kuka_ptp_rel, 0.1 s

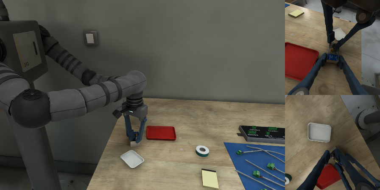R joints 68 39 -75 86 -142 109 135, 582 -240 46, 0 -1 -100, -81 58 -1, 18. L joints 45 -3 -43 63 -142 84 -77, 579 -178 24, 1 -71 -71, -100 -1 0, 39. Camera 573 -866 528, 6 91 -41, 100 -6 0

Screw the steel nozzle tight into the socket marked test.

R: PTP_REL {A1 1.43, A2 0.09, A3 -2.07, A4 -0.39, A5 1.94, A6 -1.65, A7 -11.83}
L: GRIP(26.5)
